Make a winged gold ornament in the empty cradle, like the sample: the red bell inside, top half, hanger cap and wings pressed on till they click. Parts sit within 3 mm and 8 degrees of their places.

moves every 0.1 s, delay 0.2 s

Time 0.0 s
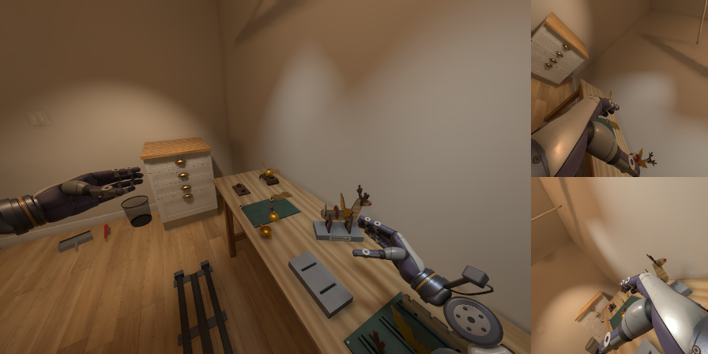C524 R565586343414502551549479585096t515488623i521606624m504606625r487607622l472604602e590628224 L422545341595500533533497406096t515512623i521394624m504394625r487393622l472396602e399611253 E472524

hold
R500498500 L500498500
R500494500e500494500 L500494500e500494500
R500488500e499488500 L500489500e500488500
R500483500e499482500 L500483500e500482499
R500478500e501479500 L500478500e500479500
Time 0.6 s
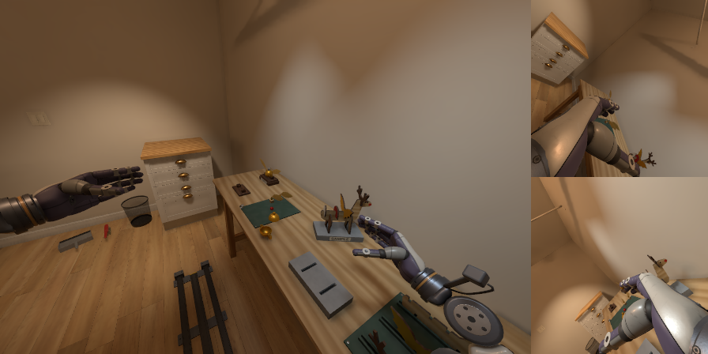C524 R565586343414502551549479585096t515488623i521606624m504606625r487607622l472604602e590629224 L422544341595500533533497406096t515512623i521394624m504394625r487393622l472396602e399611253 E472524

R500473500e504476501 L500473500e499475502
R500473500e504476501 L500474500e499475502
R500477500e501478500 L500477500e500477500
R500479500e499479500 L500479500e500479500
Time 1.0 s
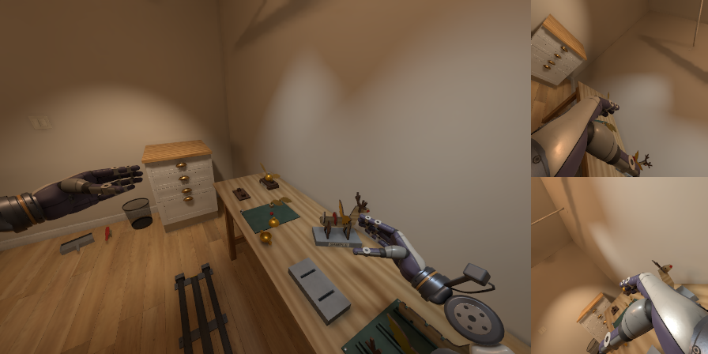C524 R565585343414502551549479585096t515488623i521606624m504606625r487607622l472604602e591629224 L422543341595500533533497406096t515512623i521394624m504394625r487393622l472396602e399611253 E472524

R500479500e500478500 L500478500e500478500
R500478500e501478500 L500478500e500478500
R500479500e500479500 L500479500e500479500
R500481500e498480500 L500481500e500480499
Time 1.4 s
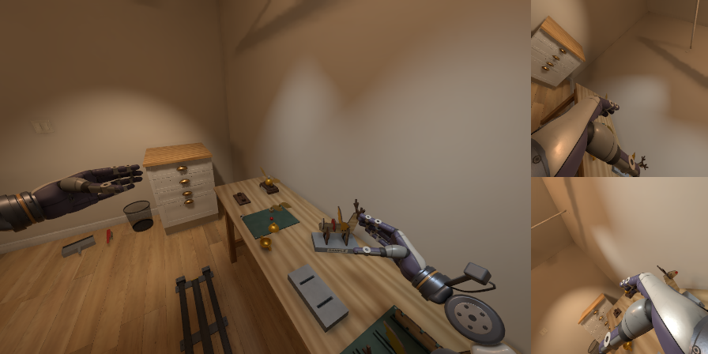C524 R565585343414502551549479585096t515488623i521606624m504606625r487607622l472604602e592628224 L422543341595500533533497406096t515512623i521394624m504394625r487393622l472396602e399611254 E472524

R500480500e499479500 L500480500e500479499
R500478500e500478500 L500478500e500478500
R500478500e500478500 L500478500e500478500
R500478500e500478500 L500477500e500478500
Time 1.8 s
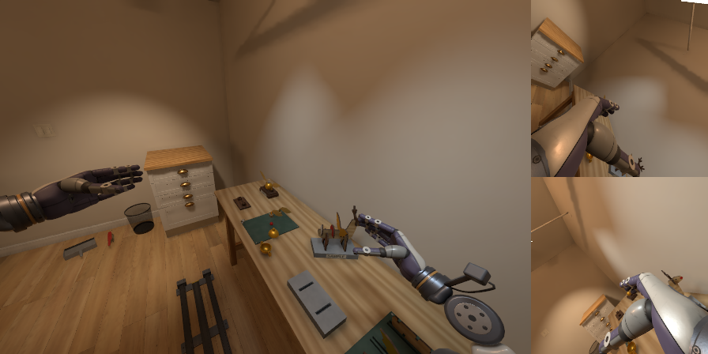C524 R565585343414502551549479585096t515488623i521606624m504606625r487607622l472604602e591628224 L422543341595500533533497406096t515512623i521394624m504394625r487393622l472396602e399611253 E472524

R500478500e500478500 L500478500e500478500
R500478500e500479500 L500479500e500479500
R500479500e500479500 L500479500e501479500
R500479500e499479500 L500479500e501479500
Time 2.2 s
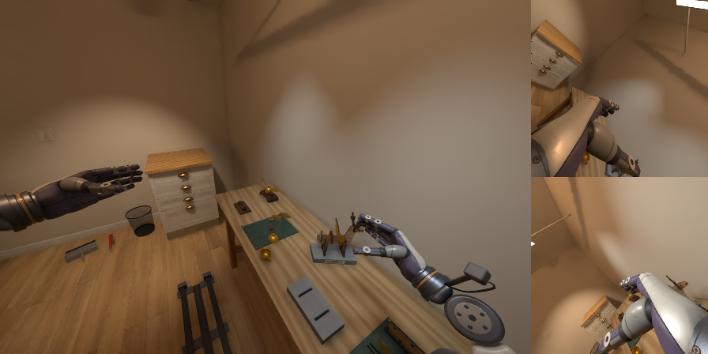C524 R565585343414502551549479585096t515488623i521606624m504606625r487607622l472604602e591628224 L422543341595500533533497406096t515512623i521394624m504394625r487393622l472396602e399611253 E472524

R500481500e497479499 L500481500e501480499
R500486500e494482498 L500486500e502483497
R500492500e496489499 L500492500e501490498
hold
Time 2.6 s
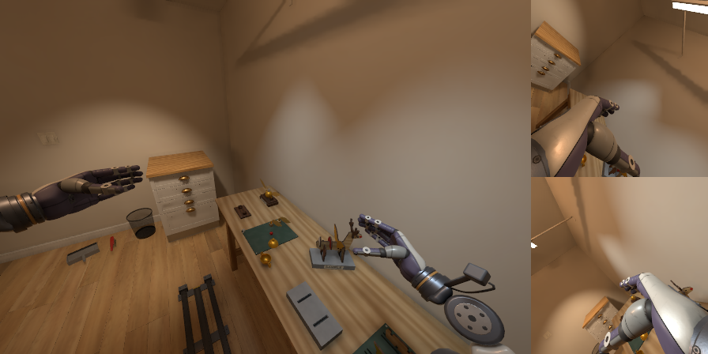C524 R565586343414502551549479585096t515488623i521606624m504606625r487607622l472604602e591629224 L422544341595500533533497406096t515512623i521394624m504394625r487393622l472396602e399611253 E472524

hold
hold
L500499500
hold
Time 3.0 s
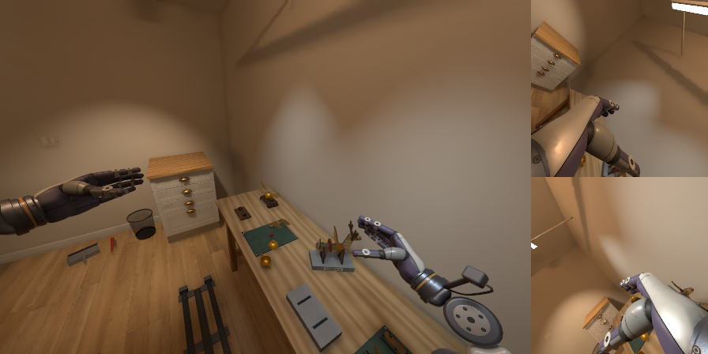C524 R565587343414502551549479585096t515488623i521606624m504606625r487607622l472604602e590628224 L422545341595500533533497406096t515512623i521394624m504394625r487393622l472396602e399611253 E472524

hold
B501500498
B504500494
B508500489
B513500485
B516500480
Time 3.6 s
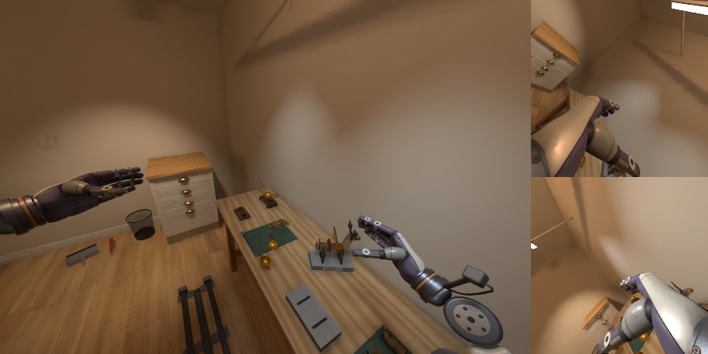C524 R565586343414502551549479584096t515488623i521606624m504606625r487607622l472604602e590628224 L422545341595500533533497406096t515512623i521394624m504394625r487393622l472396602e399611253 E472524

B520501475
B523501471
B527502467
B531503463
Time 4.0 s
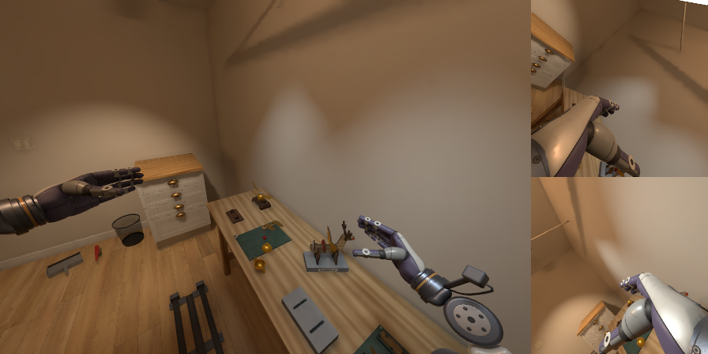C524 R565586343414502551549479584096t515488623i521606624m504606625r487607622l472604602e590628224 L422545341595500533533497406096t515512623i521394624m504394625r487393622l472396602e399611253 E472524

B536504459
B540505455
B544507451
B547510448
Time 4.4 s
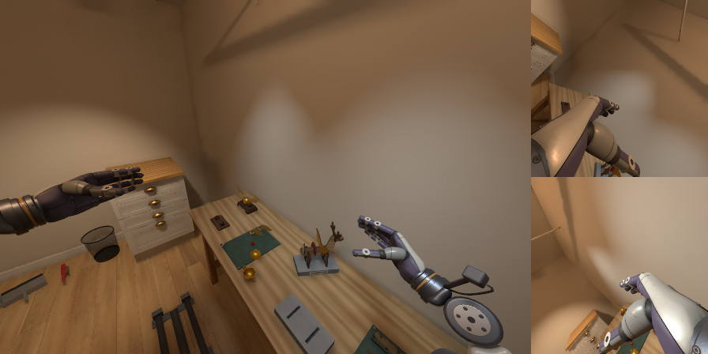C524 R565586343414502551549479584096t515488623i521606624m504606625r487607622l472604602e590628224 L422544341595500533533497406096t515512623i521394624m504394625r487393622l472396602e399611253 E472524

B550513445
B554516442
B556519440
B559523437
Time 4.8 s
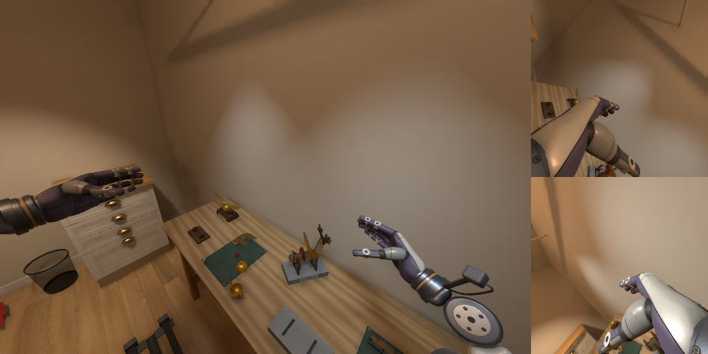C524 R565586343414502551549479584096t515488623i521606624m504606625r487607622l472604602e590628224 L422545341595500533533497405096t515512623i521394624m504394625r487393622l472396602e399611253 E472524

B561527435
B562531433
B562535433
B563539430
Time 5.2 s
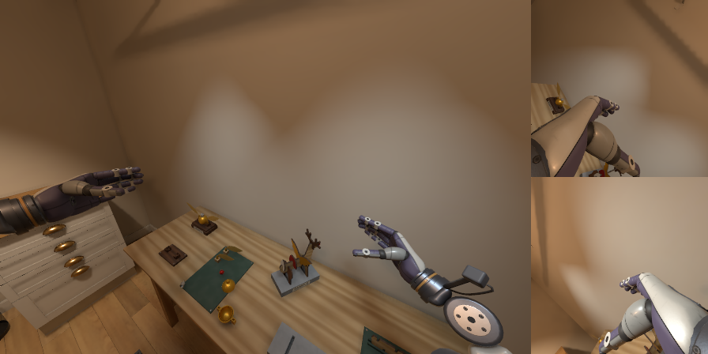C524 R565586343414502551549479584096t515488623i521606624m504606625r487607622l472604602e590628224 L422545341595500533533497405096t515512623i521394624m504394625r487393622l472396602e399611253 E472524

B562544429
B560547429
B558550430
B555554429
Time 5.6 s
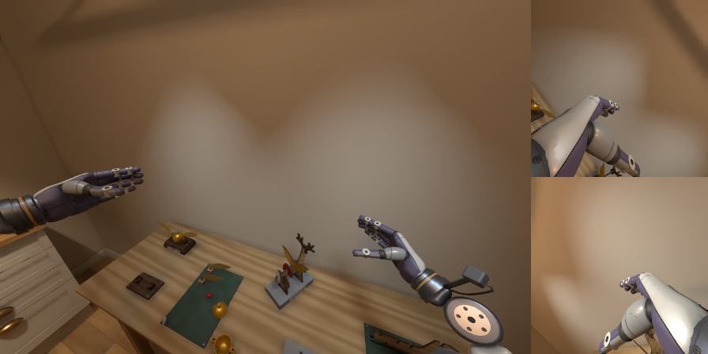C524 R565586343414502551549479585096t515488623i521606624m504606625r487607622l472604602e590628224 L422545341595500532532497405096t515512623i521394624m504394625r487393622l472396602e399611253 E472524

B552556428
B548556430
B544559431
B539559432
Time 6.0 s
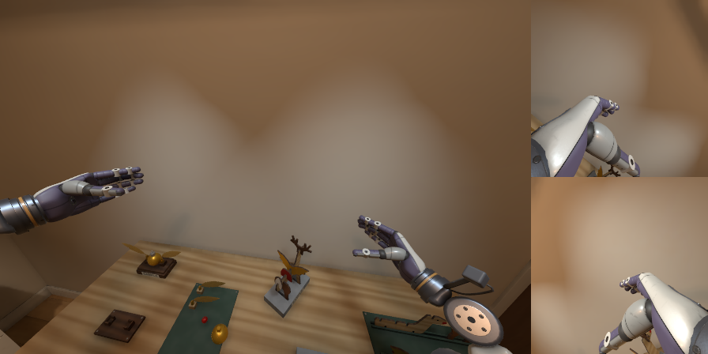C524 R565586343414502551549479584096t515488623i521606624m504606625r487607622l472604602e590628224 L422545341595500532532497405096t515512623i521394624m504394625r487393622l472396602e399611253 E472524

B535558434
B530557436
B526556438
B523554440
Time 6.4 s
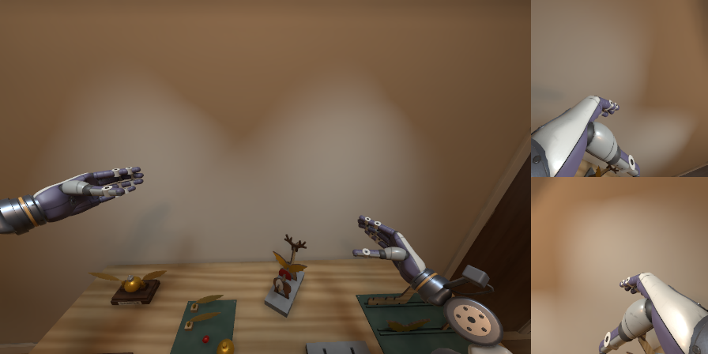C524 R565586343414502551549479584096t515488623i521606624m504606625r487607622l472604602e591628224 L422545341595500532532497405096t515512623i521394624m504394625r487393622l472396602e400611253 E472524

B519551444
B514547447
B511544450
B509540453
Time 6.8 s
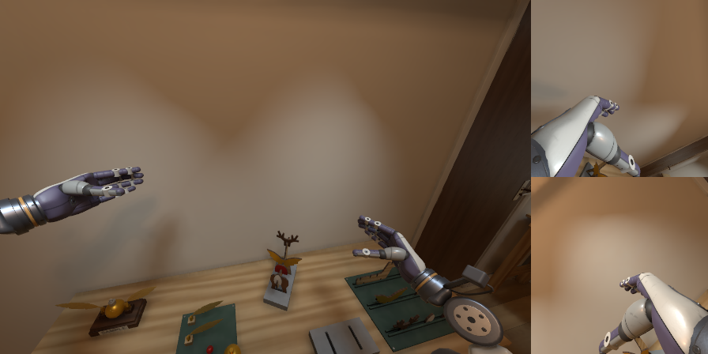C524 R565586343414502551549479584096t515488623i521606624m504606625r487607622l472604602e591628224 L422545341595500532532497405096t515512623i521394624m504394625r487393622l472396602e400611253 E472524

B507537457
B505533461
B504529465
B503525469
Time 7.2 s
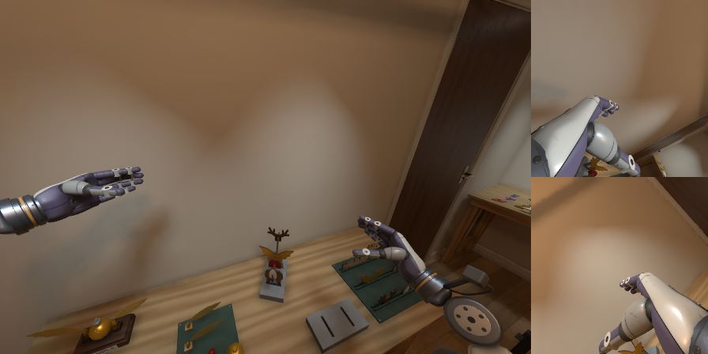C524 R565586343414502551549479584096t515488623i521606624m504606625r487607622l472604602e590628224 L422545341595500533533497405096t515512623i521394624m504394625r487393622l472396602e399611253 E472524

B501521474
B500517478
B501514482
B501510487
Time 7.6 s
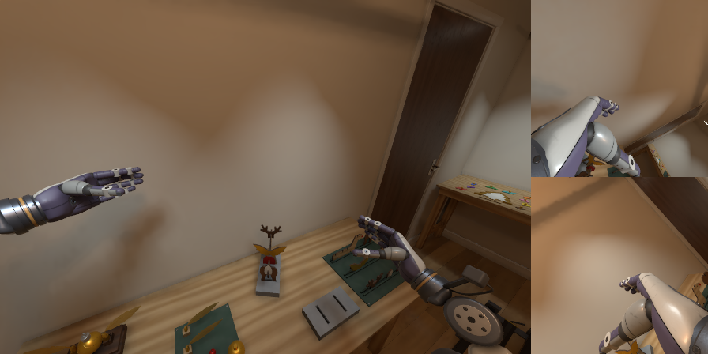C524 R565586343414502551549479584096t515488623i521606624m504606625r487607622l472604602e590628224 L422545341595500533533497405096t515512623i521394624m504394625r487393622l472396602e400611253 E472524

B500506492
hold
hold
hold
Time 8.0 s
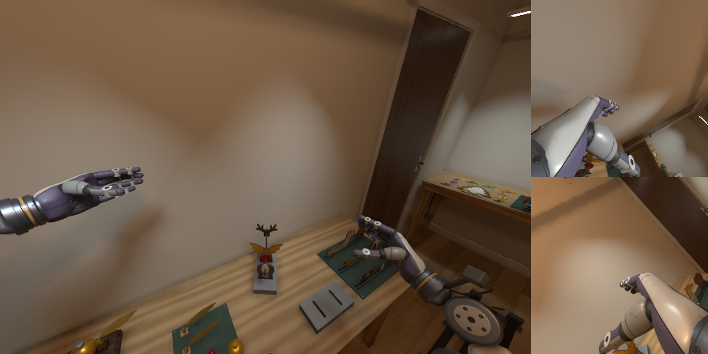C524 R565586343414502551549479584096t515488623i521606624m504606625r487607622l472604602e591628224 L422545341595500533533497406096t515512623i521394624m504394625r487393622l472396602e400611253 E472524

hold
hold
E501501
E513516
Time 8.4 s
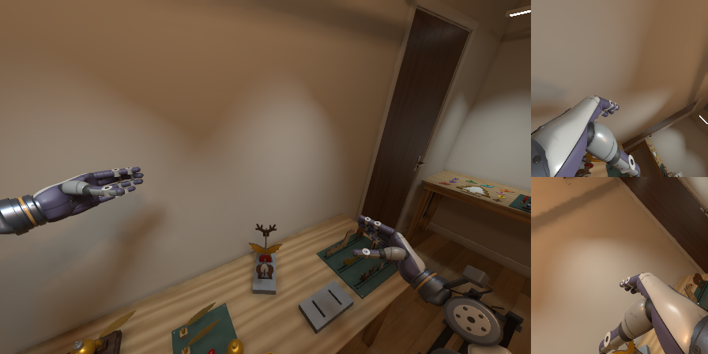C524 R565586343414502551549479585096t515488623i521606624m504606625r487607622l472604602e590628224 L422545341595500533533497406096t515512623i521394624m504394625r487393622l472396602e399611253 E472524

E537544
E566578
E588605
E596615
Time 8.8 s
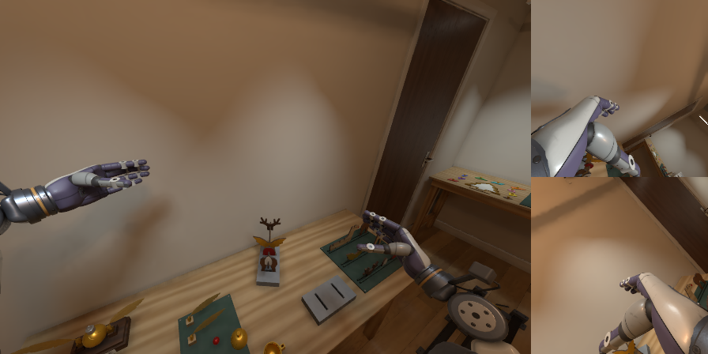C528 R571585340416502555553479582096t515488623i521606624m504606625r487607622l472604602e590627220 L427543344596500528528497404096t515512623i521394624m504394625r487393622l472396602e401609258 E474528

E587604
E564576
hold
hold
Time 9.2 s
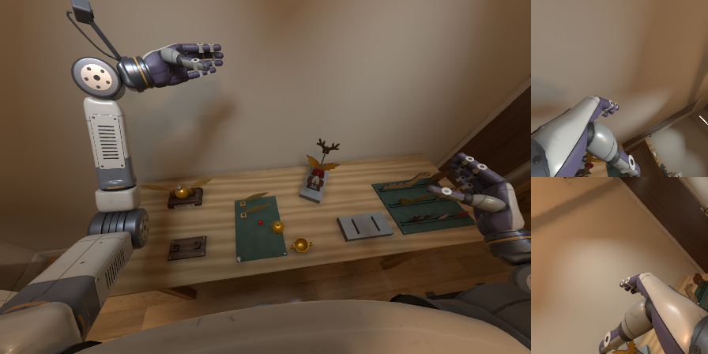C553 R607575310442502582580479557096t515488623i521606624m504606625r487607622l472604602e582617192 L476533367600500491491497400096t515512623i521394624m504394625r487393622l472396602e419599296 E496553

hold
hold
hold
hold
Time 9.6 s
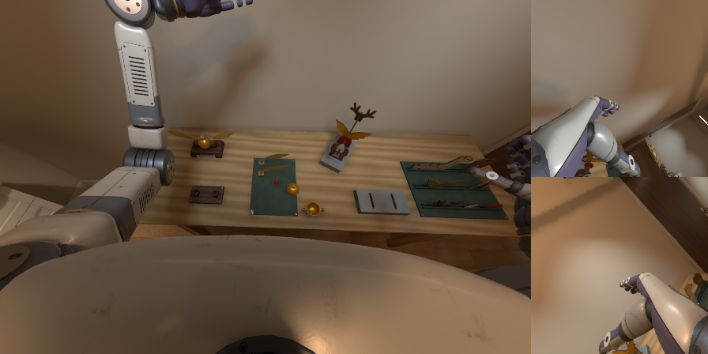C562 R616572299453502588586479547096t515488623i521606624m504606625r487607622l472604602e576614184 L493531372598500479479497402096t515512623i521394624m504394625r487393622l472396602e428597308 E503562

hold
Lm500501500
Li498500500m500515500r500508501l500501501
Li496500500m500547485r500538496l502520507
Li495500500m501556465r502563471l505552499
Lm502544453r502555450l507563472
Li498500500m502519463r502529451l505544452
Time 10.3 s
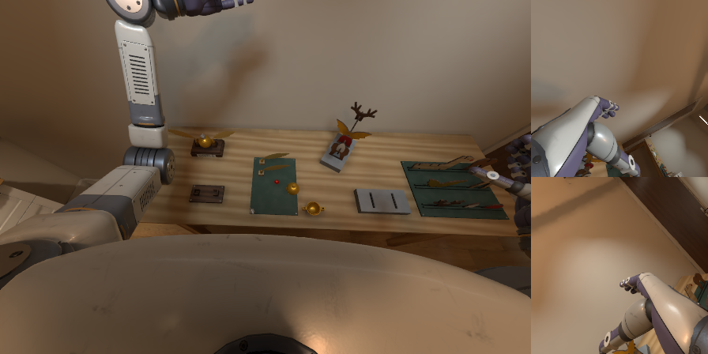C562 R616572299453502588586479547096t515488623i521606624m504606625r487607622l472604602e576614184 L493531372598500479479497402094t515512623i519394624m504412624r487405623l472400605e428597308 E503562

Lr501506471l502515459
Ll500500480
Lm500500498r501499497
R499505504498499500500 L502505497500500501500t500489501i499511501m500500499r500500498l501500498
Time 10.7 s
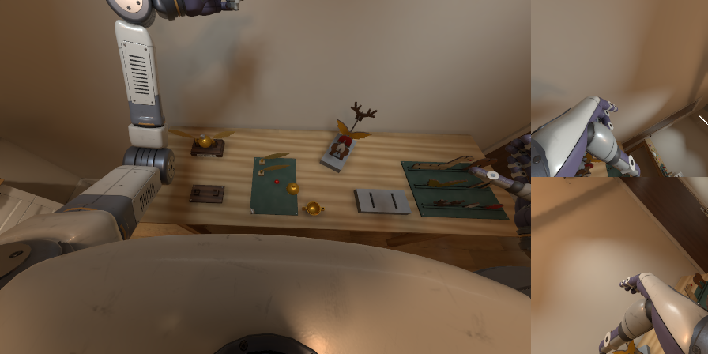C562 R616572299453502588586479547096t515488623i521606624m504606625r487607622l472604602e576614184 L493531372598500479479497402071t515512623i516395624m506456576r489460570l478462565e428597308 E503562

R496513510495498500500 L506515491500499502500
R493522518492496501500 L511527484501498504500t500487501i500513501
R492531525488495501500 L514537479501498505500t500494501i500506501
R491537530485495501500 L516543475502498507500t500477500i501523500m500500497r500499498l500499498
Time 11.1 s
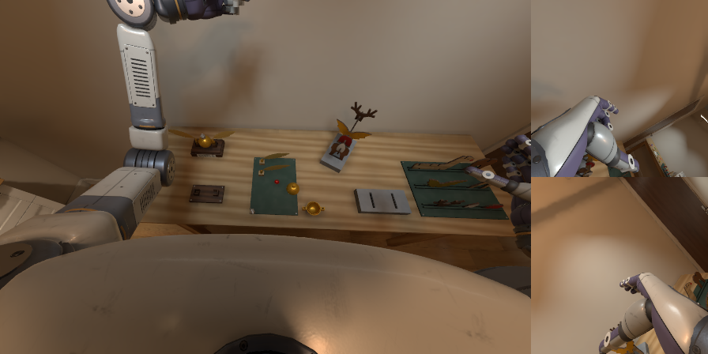C562 R616575301452505587585480548096t515488623i521606624m504606625r487607622l472604602e578613184 L494533370598502479479497402059t515504624i515404625m506456574r490460566l479461560e428599307 E503562

R491540532483495501500 L517545473502498508500t500493500i500506500m500500499r500499500l500499500
R492541532481496501500 L518545473502497508500t501481499i501518499m500500498r500499498l500500498
R493542532480498500500 L518545472501497509500t500507499i500491499m500500502r500500501l500500501
R495542532478501500500 L517545472501497509500t500509500i500491500
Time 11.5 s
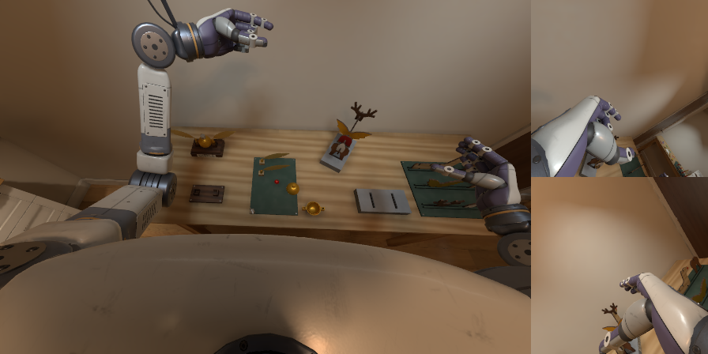C562 R612590312445520581582492557096t515488623i521606624m504606625r487607622l472604602e588612187 L500550360598511483483498402033t515487625i515422626m506456572r490460565l479461559e426609297 E503562

R498542532476503499500 L517545472502497510500i499487500
R503540531474507498500 L517546472502497510500
R508538530473511496500 L518545473501496510500e505518467
R513531527473516494500 L518546472501496511500e507518466
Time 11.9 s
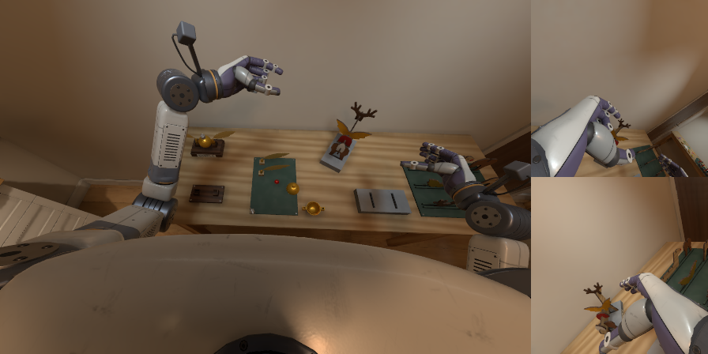C562 R609608325445543571581511557096t515488623i521606624m504606625r487607622l472604602e597615201 L508569349596524488488498401044t515494625i515413626m506456574r490460566l478461559e425619284 E503562

R519521522476519492500 L518544472501496511500
R522510516479522491500 L518545472501497511500
R524500511482525490500 L518544472501496511500
R524491507485527488500 L518545472500496512500
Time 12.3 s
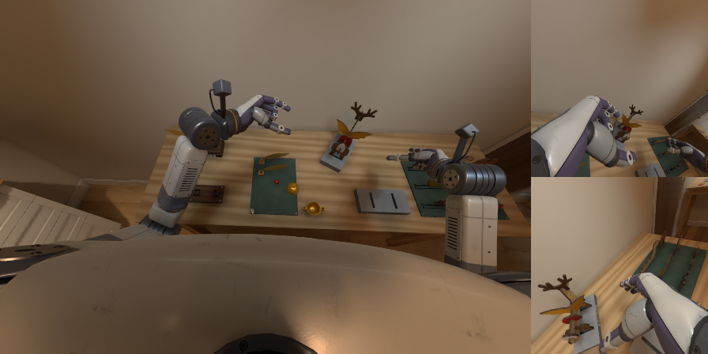C562 R615622336462571560592522533096t515488623i521606624m504606625r487607622l472604602e604618222 L515589338592538494494498400047t515496625i515411626m506456574r490459566l478461559e427626269 E503562

R523484503489527488500 L518545472500496513500e501506475
R520481501493524489500 L518545473500496513500e498503479
R515482499496520491500 L518546473500495513500e498502483
R509487498498513494500 L519545473500495513500e505504483
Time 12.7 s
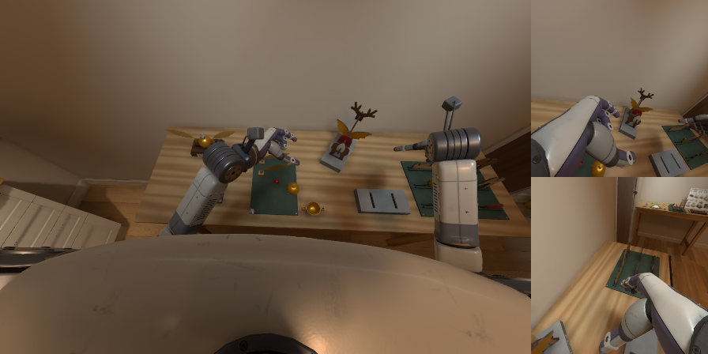C562 R626620339495586551599510493096t515488623i521606624m504606625r487607622l472604602e608616242 L522608326585553499500498400047t515496625i515411626m506456574r490459566l478461559e430630256 E503562

R504494499499506497500 L519545473500495513500e506503488
L519545474499495513500e513504486
R500501500 L520546475499495515500e521504482
L521546477499495515500
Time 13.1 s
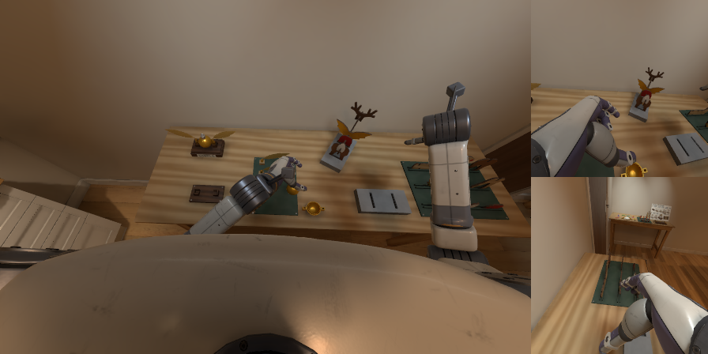C562 R631614338513587547596500473096t515488623i521606624m504606625r487607622l472604602e609614250 L530627315574567505507499400047t515496625i515411626m506456574r490459566l478461559e432632249 E503562

L521544480499495515500
L519540485498495514500
L517531492498497510500
L511520498499498505500e514500502
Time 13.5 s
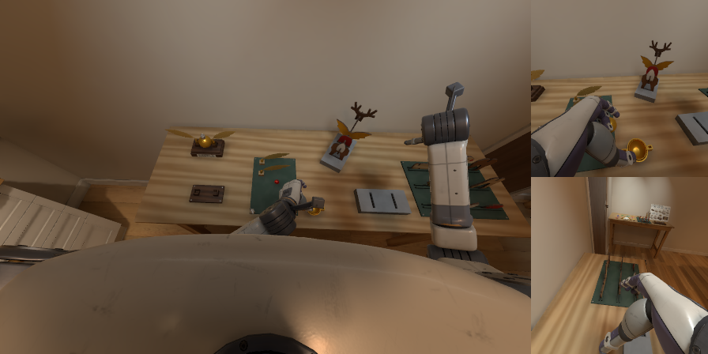C562 R631615338513587547596500473096t515488623i521606624m504606625r487607622l472604602e609614250 L537647306558581509515500401047t515496625i515411626m506456574r490459566l478461559e442633241 E503562

L505509501e505500503
hold
hold
hold
